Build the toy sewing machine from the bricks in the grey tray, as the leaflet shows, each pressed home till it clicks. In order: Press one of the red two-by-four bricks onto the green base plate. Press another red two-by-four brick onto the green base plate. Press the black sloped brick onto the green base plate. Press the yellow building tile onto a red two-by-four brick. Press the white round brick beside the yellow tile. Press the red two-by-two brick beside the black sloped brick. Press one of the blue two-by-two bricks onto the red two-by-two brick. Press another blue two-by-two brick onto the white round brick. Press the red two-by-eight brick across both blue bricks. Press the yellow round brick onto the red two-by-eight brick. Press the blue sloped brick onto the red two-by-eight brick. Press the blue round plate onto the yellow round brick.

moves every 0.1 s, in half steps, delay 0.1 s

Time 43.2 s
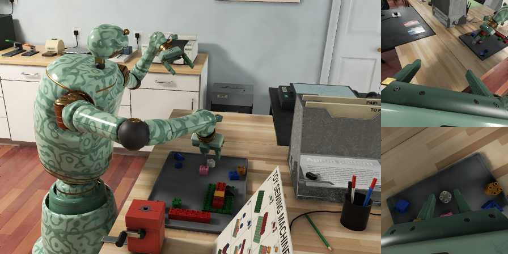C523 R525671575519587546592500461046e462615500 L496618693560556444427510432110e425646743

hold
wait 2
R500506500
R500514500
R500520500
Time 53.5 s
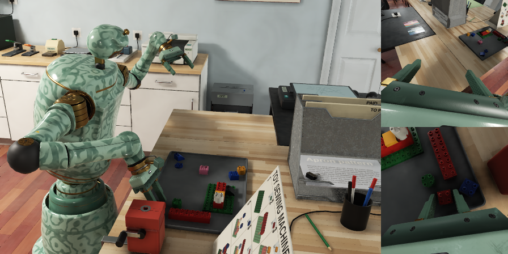C523 R481677501544588485469500405042e395619473 L496618693560556444427510432110e425646743

hold
R500500500500500500460
R500500500500500500460
R500500500500500500469
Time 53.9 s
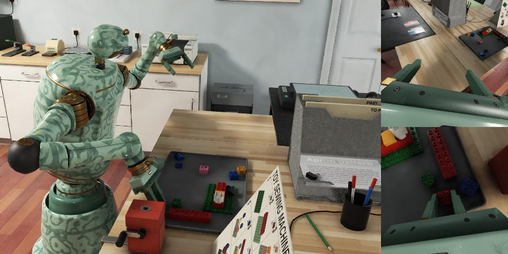C523 R481678501544588485469500405030e395619473 L496618693560556444427510432110e425646743

hold
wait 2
R500488500
R503476503
R517458511
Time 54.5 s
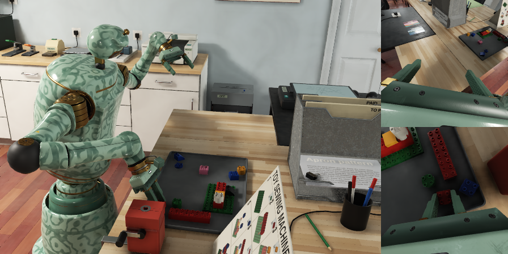C523 R481676501544588486469500405030e395619473 L496618693560556444427510432110e425646743

R536450519500498500500
R558460530500494500500
R575476538500492500500e592480501
R583488544500494500500e600474507
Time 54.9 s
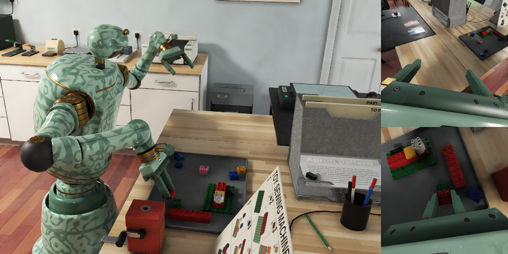C523 R490668506544589487472500404030e404618472 L496618693560556444427511432110e425646743

R583494544500494500500e597474514
R583498544500492500500
R583498544501492498500
R583500544501494498500
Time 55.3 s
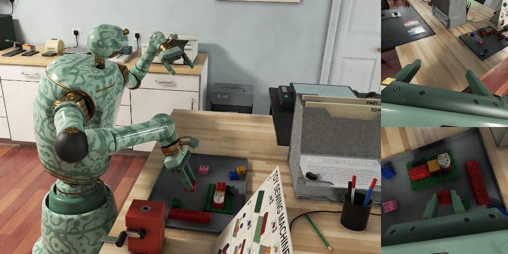C523 R510667516544589489477499403030e429612477 L496618693560556444427511432110e425646743

R583500544501494498500
R581500543498494499500
R575500541498494499500
R557498531501494498500
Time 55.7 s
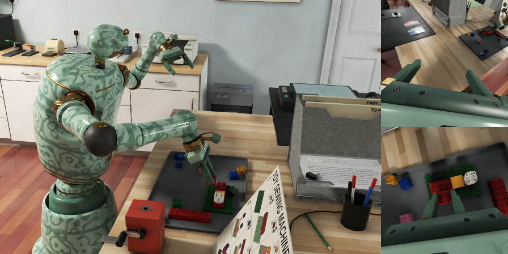C523 R525667525545589490481499402030e443611484 L496618693560556444427511432110e425646743

R534498518501496498500
R515500507
hold
hold
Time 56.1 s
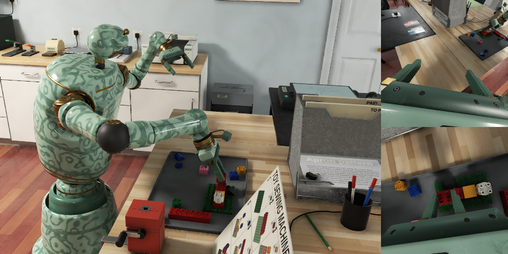C523 R532667528545589492483499401030e450612489 L496618693560556444427511432110e425646743

hold
hold
hold
R497498500
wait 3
R501502498
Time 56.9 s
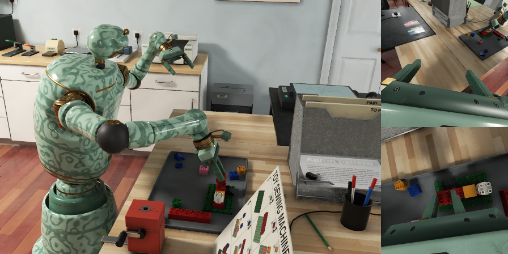C523 R532667528545589492483500401030e450612489 L496618693560556444427510432110e425646743

R501506498
R501510498
R501510498
R498508499
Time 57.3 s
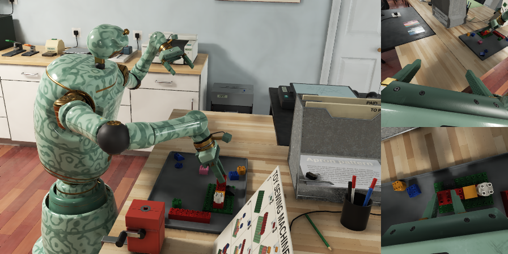C523 R532669528545589492483500401030e450612489 L496618693560556444427510432110e425646743

R498506499
R500504500
R500504500
hold
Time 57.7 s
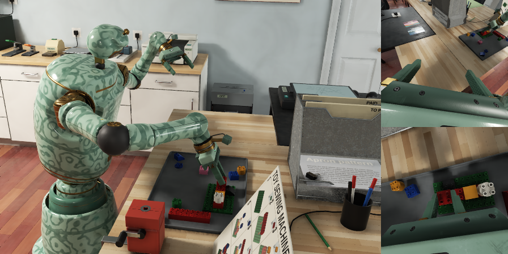C523 R533670528545589492483500401030e450613489 L496618693560556444427510432110e425646743

R497502500
R497508500
R500514500
R500520500
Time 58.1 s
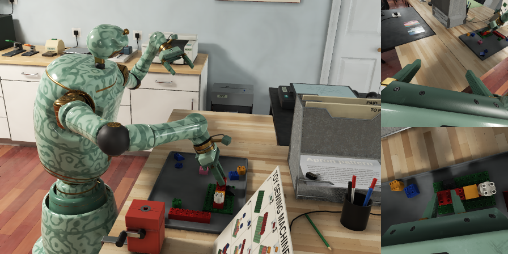C523 R532671528546588492483500401030e450613489 L496618693560556444427510432110e425646743

R498522499500500503500
R498520499
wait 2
R498510499
R498500499500500500500
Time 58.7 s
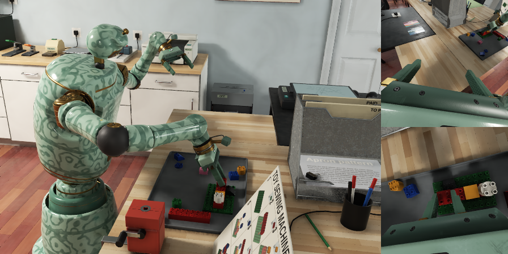C523 R532671528546588492483499401030e450614489 L495618693560556444427510432110e425646743

R500498500
R500498500500500500512
hold
hold
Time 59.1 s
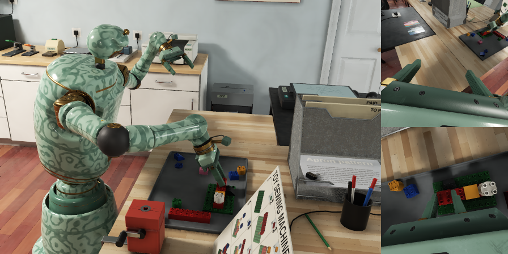C523 R533671528546588492483499401042e450614489 L496618693560556444427510432110e425646743

hold
hold
R500488500e500488500
R502476504500498500500
R509460518500494500500
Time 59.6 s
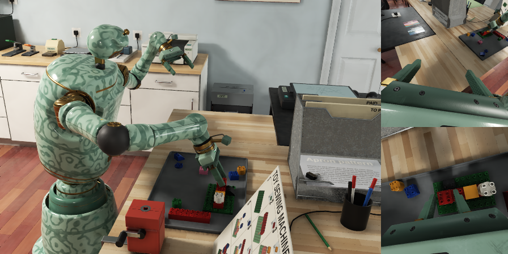C523 R533670528546588492483500401042e450613489 L496618693560556444427510432110e425646743

R519452534500488497504
R531468554501482496500
R538494570501476496500
R542524575499474494500
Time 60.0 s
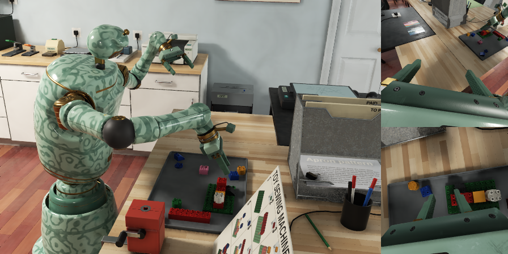C523 R537663537548587497493500400046e454610492 L496618693560556444427511432110e426646743

R540542571499476494500
R531540554501482496500
R519528534501488498500
R507512516
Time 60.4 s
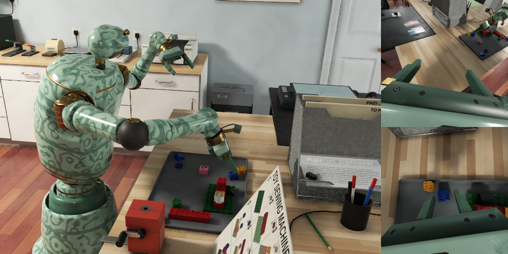C523 R545670550551586504509500400046e462614500 L496618693560556444427510432110e426646743

hold
hold
R498500499
R498502499
R500508497
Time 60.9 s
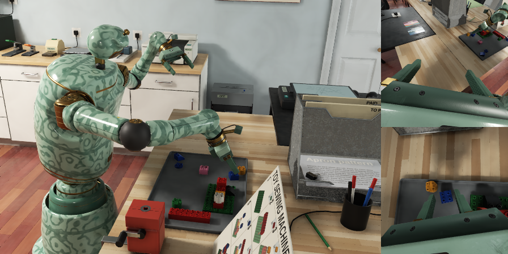C523 R545671551551586505510500401046e463616501 L496618693560556444427510432110e426646743

R500514497498498499500
R500518497
R500520497
R500518497
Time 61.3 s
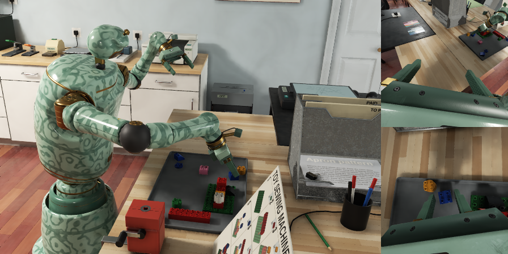C523 R546675551551586505511499401046e463618501 L496618693560556444427510432110e426646743

R498514499
R499510502
hold
hold
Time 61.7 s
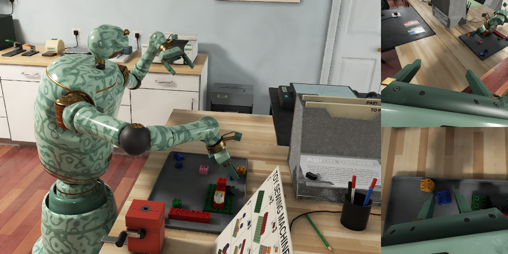C523 R546678551551586505511500401046e463619501 L496618693560556444427510432110e426646743

R500498500500500500460
R498498499500500500460
R498498499500500500468
hold
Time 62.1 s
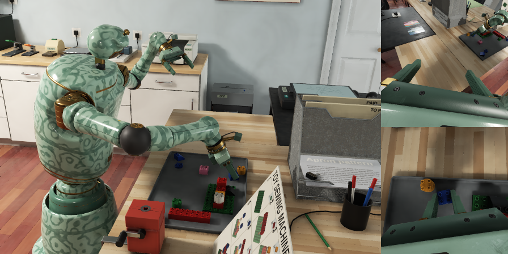C523 R546678551551586505511499401030e463619501 L496618693560556444427510432110e426646743

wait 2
R494488492501504498500
R486474479501508498500
R474452459500514500500
R464438442499520502500e464456465
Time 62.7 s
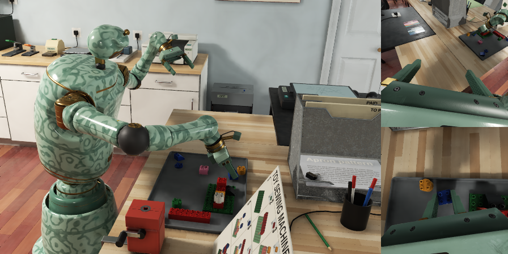C523 R544675548552586504508500400030e462618499 L496618693560556444427510432110e426646743

R459434433499524502500
R458446432499524502500
R461466437499522502500
R471486450500518500500
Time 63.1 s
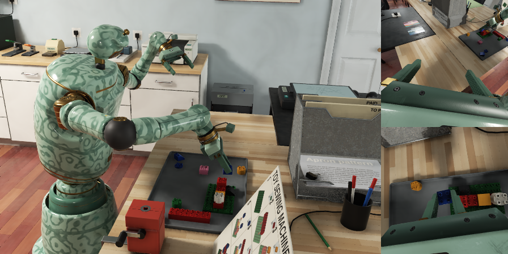C523 R537663535551586496493500400030e453610492 L496618693560556443427510432110e426646743

R481500469500512500500
R490504484
R497508495
R498510499
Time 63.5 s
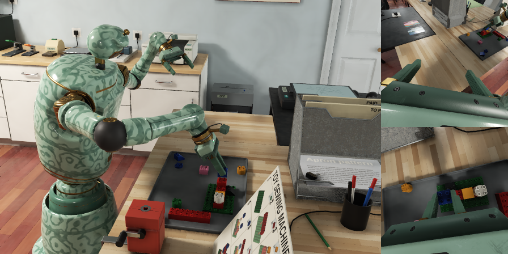C523 R533661528551586491484500401030e448610488 L496618693560556444427510432110e426646743

hold
hold
hold
R499504502500502500500
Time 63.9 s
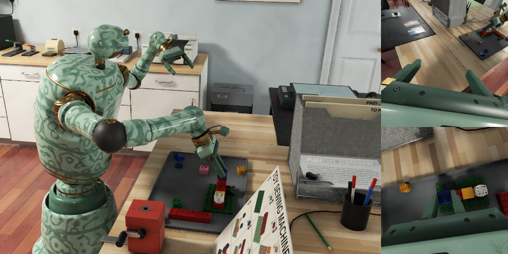C523 R533663528551586491484499401030e448610488 L496618693560556444427510432110e426646743

R499508502
R499510502
R499506502
R500504500
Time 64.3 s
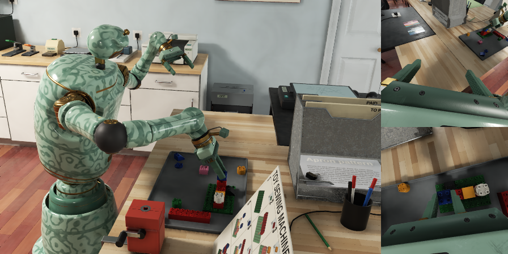C523 R532665528551586491483499402030e449611488 L496618693560556444427510432110e426646743

R498504499
hold
R497504500
R499508502
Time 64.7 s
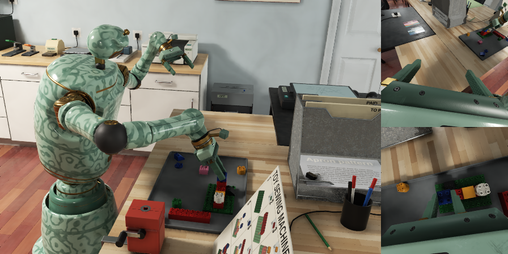C523 R532665528551586491483499401030e449611488 L496618693560556444427510432110e426646743

R500512500502500501500
R500518500
R499524502502500504500
hold
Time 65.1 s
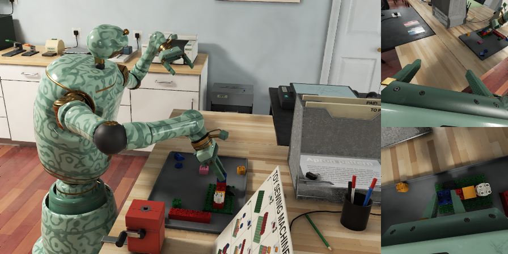C523 R532666528551586491483500401030e449612488 L495618693560556444427511432110e426646743

hold
R497508500500500503500
R497500500500500500500
R500498500
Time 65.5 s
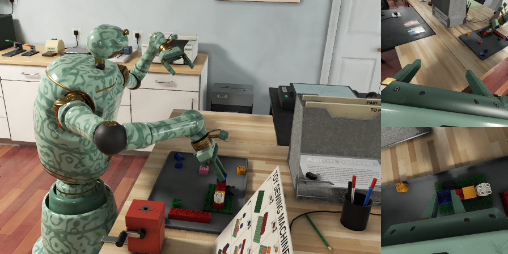C523 R532667528551585491483500401030e449612488 L496618693560556444427510432110e426646743

R500498500500500500512
hold
hold
hold
